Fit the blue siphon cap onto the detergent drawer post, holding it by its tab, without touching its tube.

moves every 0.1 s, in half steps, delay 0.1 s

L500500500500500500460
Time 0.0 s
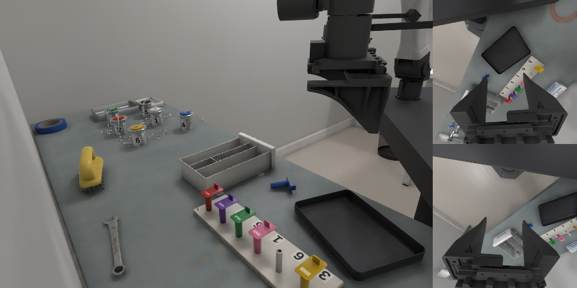C525 R580542425500600500478500402075 L553542355500600501478500403075

R496500511500496500500 L499508506500510502460
R488500528500488500500 L495522517497524504460
R477500553500476500500 L492536529493544505479
R469500577500468500500 L488548538488562508500
R467500585500466500500 L487554544486580509500
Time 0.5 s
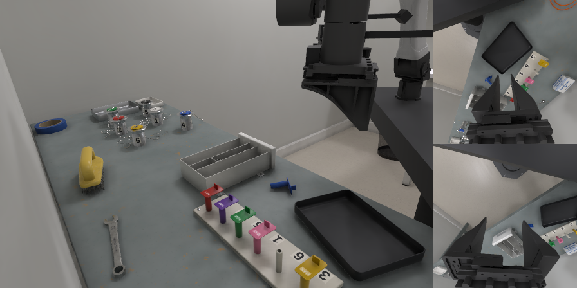C525 R577542431500600500487500401075 L552546358497600499462498408024

R473498576500468500500 L486556548482592511500
R483498558500476500500 L488554549480600510500
R488498540500484500500 L488552549478602510500
R493498525500490500500 L489552547476604509500
L489550547474602509500
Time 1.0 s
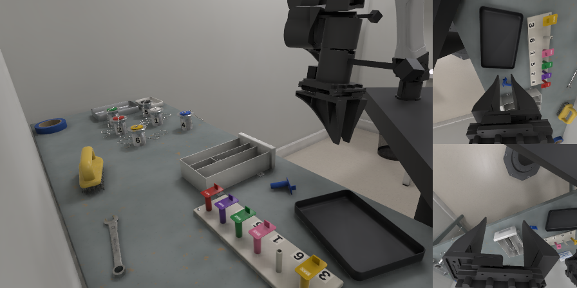C525 R572542444500600500505500400075 L549557368485599491412483455024

L489550545469604510500
R501498504 L488548542467602510500
L486548542466602510500
L486548542466600510500
L486550540463600511500
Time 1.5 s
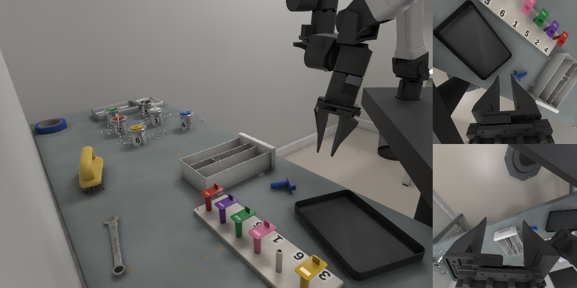C525 R571542445500600500507500400075 L546567378469594487409475532024

L486552538461600511500
L482556537457598512500
L479558537455598512500
L478558530459584510500
L476554520468564508500
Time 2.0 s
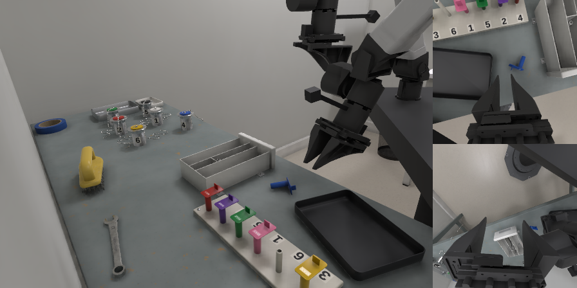C525 R571542445500600500507500400075 L542578386453587489457488590024

L477546514480540506500
L481534513
L486522508
L492512500498502502500
hold
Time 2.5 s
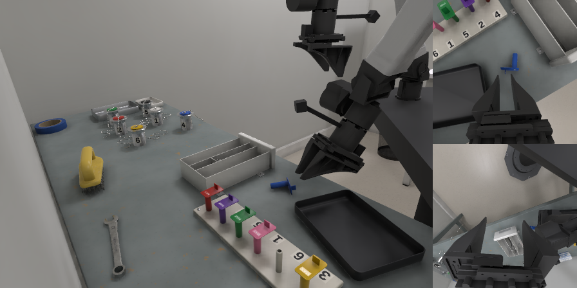C525 R571542445500600500507500400075 L539586390447585492480497598024

hold
hold
L497506495498500500491
L493520495500502500500
L491534494
L489540494500504500500
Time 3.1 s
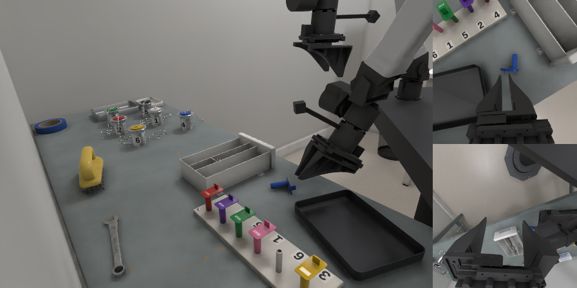C525 R571542445500600500507500400075 L538587389447584492480497598015

L489538494
L491530496
L494522499500502500500
hold
L498510498500502498500
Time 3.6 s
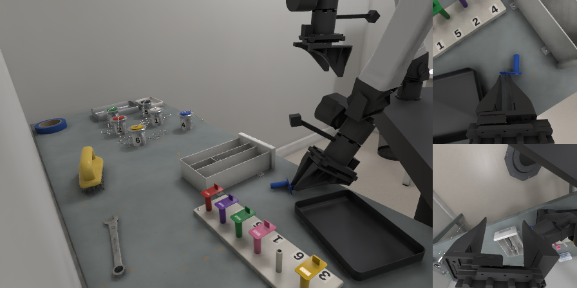C525 R571542445500600500507500400075 L536593389446584493482497598015

hold
hold
L503506496
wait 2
L501506494498500498485
hold
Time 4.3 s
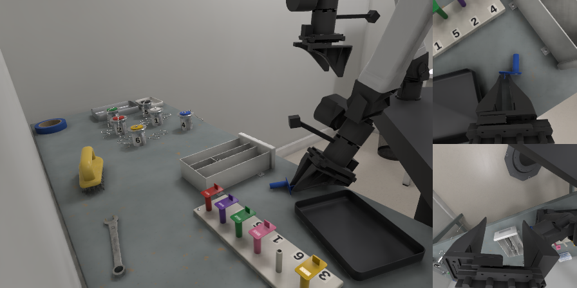C525 R571542445500600500507500400075 L535594389446584494482496598015

L503506496
hold
hold
hold
L498480502504498499500
L493452507510492500500
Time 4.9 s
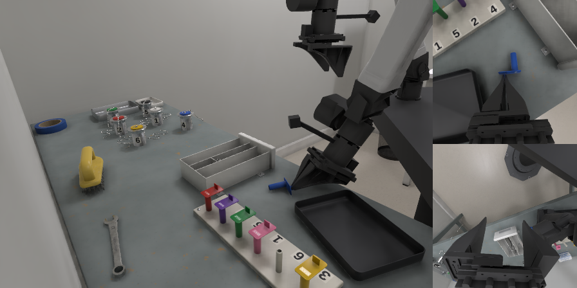C525 R571542445500600500507500400075 L535594389446584494482496598001

L487420512525480499500
L480402517539466498500
L471394525556450493500
L462398529567438489500
L452416535572430486500
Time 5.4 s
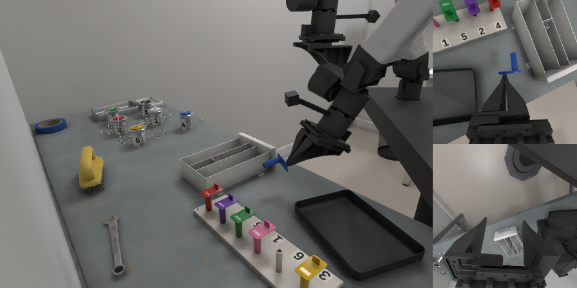C525 R571542445500600500507500400075 L531577392449586504461473588001

L446436538573426482500
L441446541576426478500
L436454547580426477500
L431464550580426475500
L429476551579428471500
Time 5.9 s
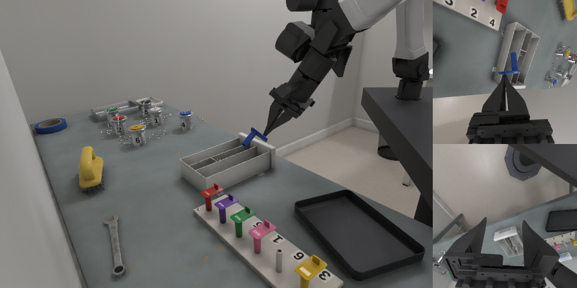C525 R571542445500600500507500400075 L519564401453584527421446530001

L428486553580432469500
L426494553580434467500
L426504553581436463500
L426512553581438461500
L439524543568450464500
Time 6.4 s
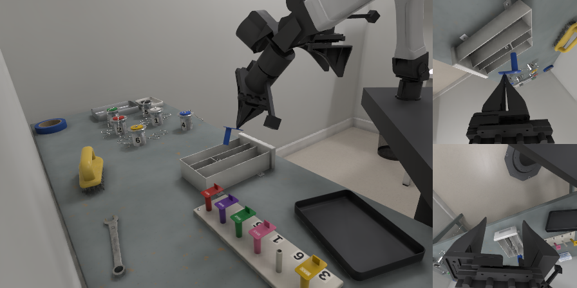C525 R571542445500600500507500400075 L504562413453572551413472459001

L453532532552464472500
L472536519532478482500
L486534508
L495522503505496497500
hold
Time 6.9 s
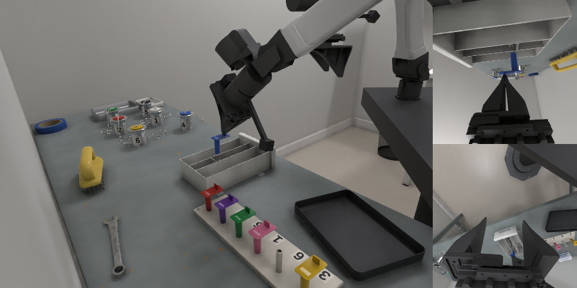C525 R571542445500600500507500400075 L497568418452563561422501437001

hold
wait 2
L500514498502500498500
L500520498505500497500
L502524498505502495500
L500520498
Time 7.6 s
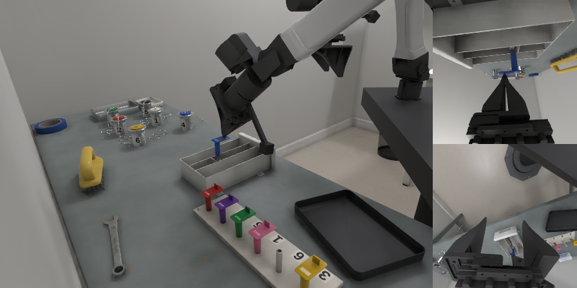C525 R571542445500600500507500400075 L497570418452563562422502438001

L500514498503502496500
L500512498
L500510498502500498500
hold
hold
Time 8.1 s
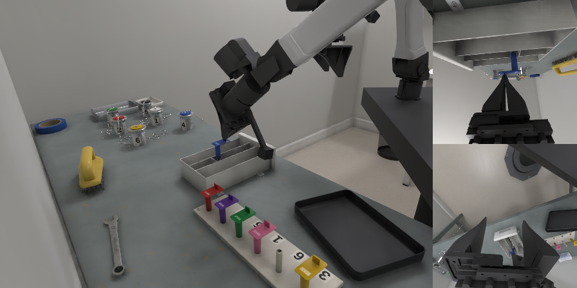C525 R571542445500600500507500400075 L497571418454562564421504438001

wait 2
L500510498
L500514498
L500514498
L502516498
L505518495499500496500
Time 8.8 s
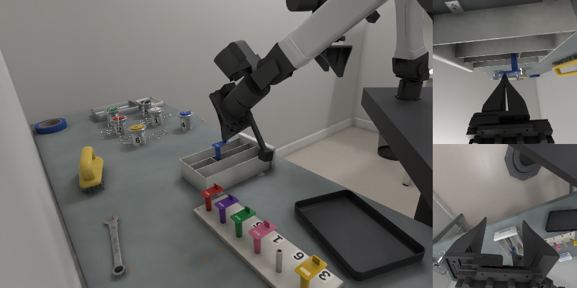C525 R571542445500600500507500400075 L497573418454562563421504439001

L508526489497498493500
L514534489496498491500
L515542485494498489500
L519544485
L519546485
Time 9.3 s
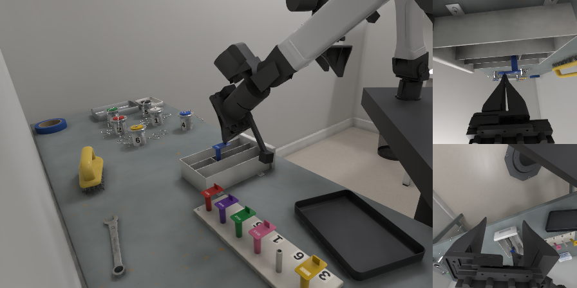C525 R571542445500600500507500400075 L497574418454562563421505438001

hold
hold
hold
L526554481489498484500
L536576474485498481500
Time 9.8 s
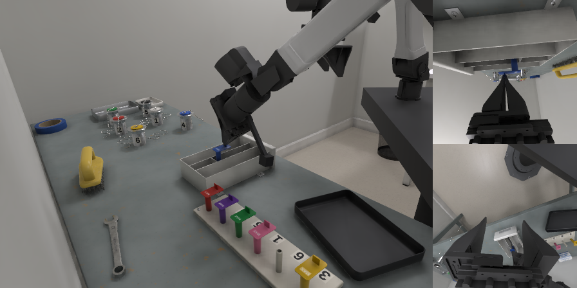C525 R571542445500600500507500400075 L498575418454562564421505439001

L547600460481496472500
L563622447474496464500
L583646439470496455500
L596660425465494448500
L610674418462494444500
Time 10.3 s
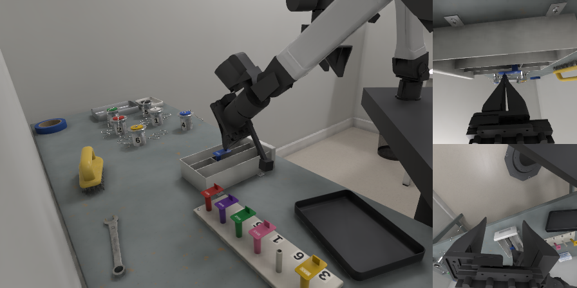C525 R571542445500600500507500400075 L498579418455563563421505438001

L619684413459494439500
L617684415461494441500
L610674418462494444500
L610664418
L610668416
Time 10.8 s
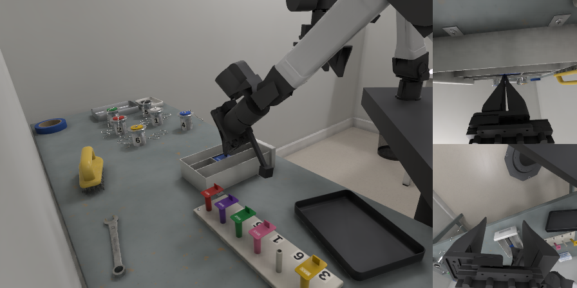C525 R571542445500600500507500400075 L498584418455563563421506439001

L615674413461494441500
L617674413
L601654424465494448500
L581630439472494458500
L563604451476496467500
L542580461482496476500
L524554472487496485500
L509530485493496495500
L493498496498496502500
L481470504502498509500
L478464506504498511500
L484468509
L487480506503498507500
L490490498499498504500
L494492501
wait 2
L494492501499498504519
hold
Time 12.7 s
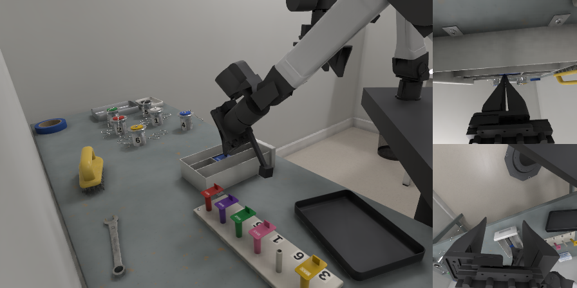C525 R572542445500600500507500400075 L498582418454562564421505439001

hold
hold
L496484499
L499474494
L507456487
L514436478
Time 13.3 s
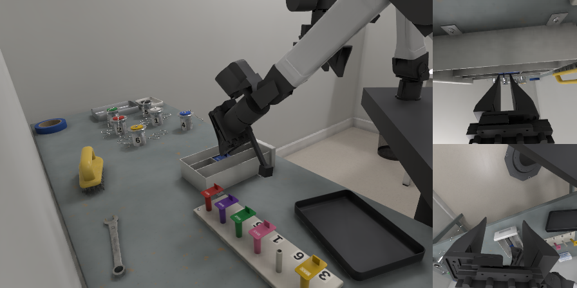C525 R571542445500600500507500400075 L497581417453562563422504438020

L520416469
L526398460
L528398459
L527414465
L521442476
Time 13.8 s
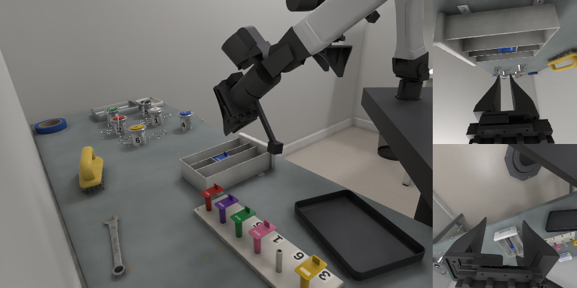C525 R572542445500600500507500400075 L501563412452561563422503438020

L513470484
hold
hold
hold
hold
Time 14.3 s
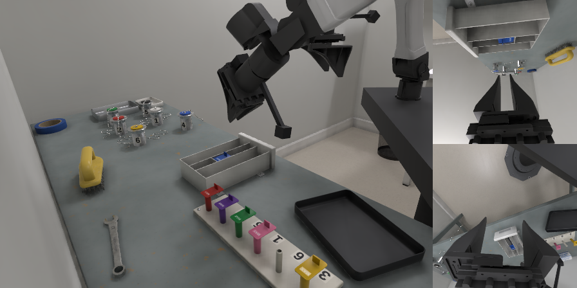C525 R572542445500600500507500400075 L503556409452561563422503438020

hold
hold
hold
hold
hold
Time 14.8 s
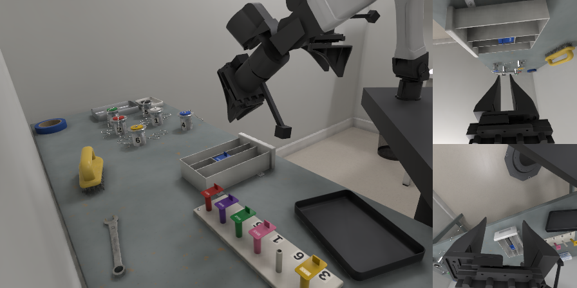C525 R572542445500600500507500400075 L503556409452561563422503438020

hold
hold
hold
hold
hold
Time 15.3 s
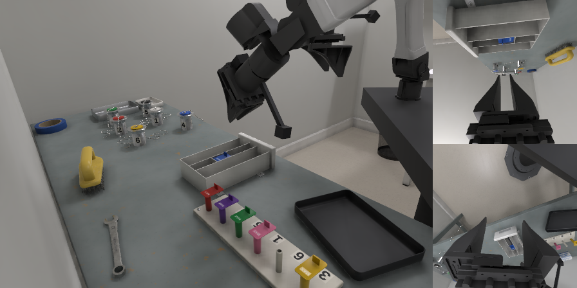C525 R572542445500600500507500400075 L503556409452561563422503438020

done
